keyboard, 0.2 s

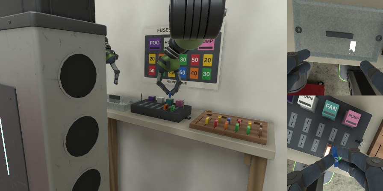R 112 151 773, 10 99 10, 99 -9 -13, 2, tips 0 -9 144, 12 10 146, -12 10 146. L -177 132 943, 1 100 4, 84 1 -55, 80, tips 0 49 145, 12 -48 147, -12 -48 147. Base. Camera 1118, 0 22 98, 100 -1 0

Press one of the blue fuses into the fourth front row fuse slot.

R> a14 f5 w6 k3 e13 j1 x2
